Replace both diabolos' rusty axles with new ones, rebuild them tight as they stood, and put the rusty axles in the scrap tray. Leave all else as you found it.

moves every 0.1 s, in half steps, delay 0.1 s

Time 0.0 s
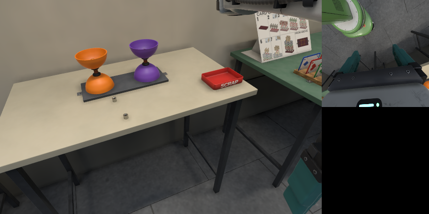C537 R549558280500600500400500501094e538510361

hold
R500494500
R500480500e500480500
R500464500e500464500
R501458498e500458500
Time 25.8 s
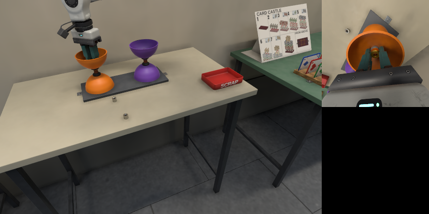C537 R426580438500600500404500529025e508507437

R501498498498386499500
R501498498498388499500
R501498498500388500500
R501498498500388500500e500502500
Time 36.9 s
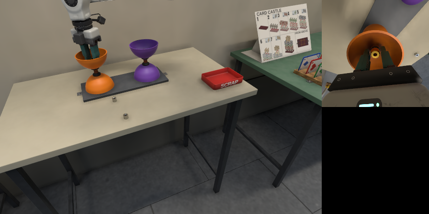C537 R426579438500600500588500452033e509513436

R500500500500608500500
R500498500500602500500
R502500501500564500500
R500500500500524500500
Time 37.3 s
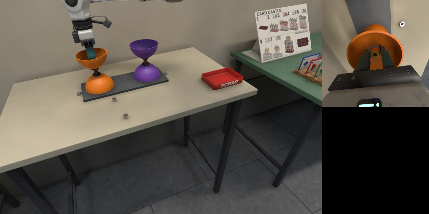C537 R426579438500600500531500405033e509515435

hold
R501498498500500500467
hold
hold
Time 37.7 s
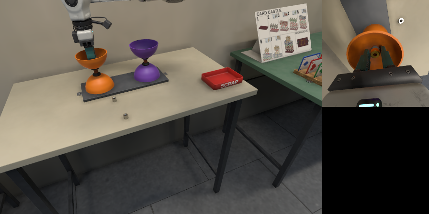C537 R426579438500600500527500404033e509515435

hold
hold
hold
hold
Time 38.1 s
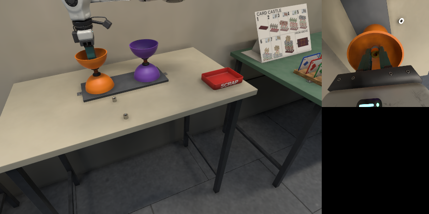C537 R426579438500600500527500404024e509515435

hold
R500500500500492500500
R500500500500456500500
R500500500500416500500
R501500498500396500500
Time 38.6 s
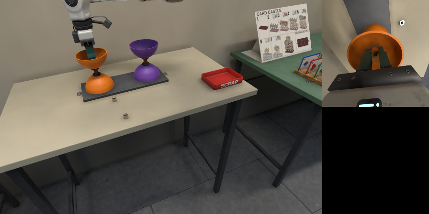C537 R426579438500600500539500408024e509515435

R501500498500392500500
R501500498500392500500
R501500498500394500500e500500500
R501500498500394500500
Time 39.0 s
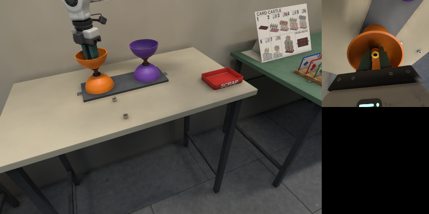C537 R426579438500600500593500463024e509512436

R501500498500392500500
R501500498500392500500
R501500498500392500500
R501500498500392500500
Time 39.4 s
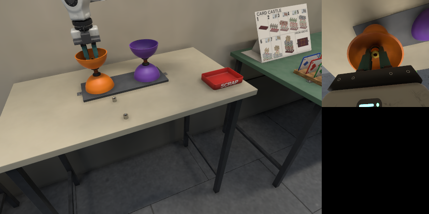C537 R426579438500600500592500540024e508511436

R501500498500392500500
R501500498500394500500
R501500498500394500500
R501500498500392500500
